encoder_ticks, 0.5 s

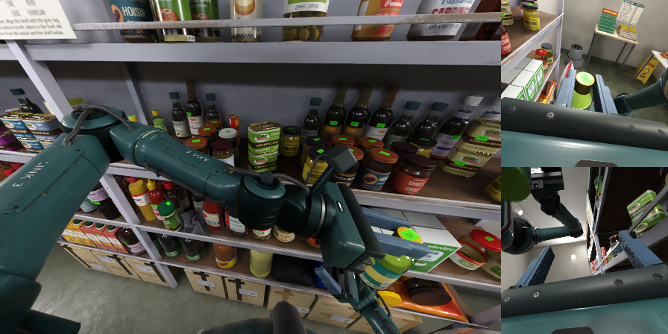R joints -1 24 -24 86 -13 81 -122, 358 -116 1046, 12 65 75, 99 -17 -1, 100. L joints 99 21 -98 128 15 -19 -97, 286 -173 1226, 4 -98 -21, -100 -4 1, 26. Torso joints 493. Base. Head 10 35. Camera 117 15 1438, 81 14 -57, 17 -98 0
2033,2319,1778,3031,1894,2972,664,100,3180,2285,934,3508,2215,1837,950,26,493,0,0,2048,2162,2447

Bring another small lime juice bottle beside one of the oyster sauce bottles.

2033,2319,1778,3032,1894,2972,664,100,3180,2285,935,3508,2215,1837,950,0,493,1,66,2049,2162,2447
